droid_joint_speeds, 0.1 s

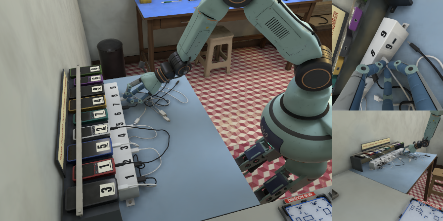R joints 31 35 113 138 42 19, 567 -243 36, 85 -4 -53, -53 -4 -85, 4, tips 0 -12 148, 8 5 145, -8 5 145. Torso joints 203. Base. Camera 615 573 672, -18 -73 -66, -97 25 0

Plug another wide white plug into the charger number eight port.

[-0.03, 0.02, -0.07, 0.00, -0.05, 0.04, 0.97, 0.000, 0.000, 0.000, 0.000, 0.000, 0.000, 0.000, 0.000, 0.000, 0.000, 0.000, 0.000, 0.00]
